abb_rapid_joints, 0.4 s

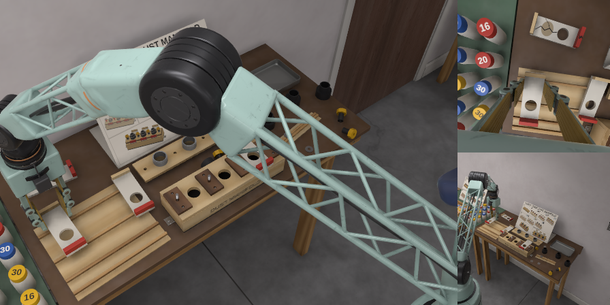R joints -32 55 71 0 53 30, 856 512 76, 1 1 -100, 3 -100 -1, 55. Torso joints 153. Camera 69 573 1117, 50 -40 -77, -61 -79 1
MoveAbsJ [-31.7,55.2,70.8,0.5,53.1,29.6], vmax, fine, tool0;
g_MoveTo 54.7;
Set_torso [152.8];

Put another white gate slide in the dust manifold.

MoveAbsJ [-27.6,49.3,80.8,0.5,49.6,26.1], vmax, fine, tool0;
g_MoveTo 46.0;
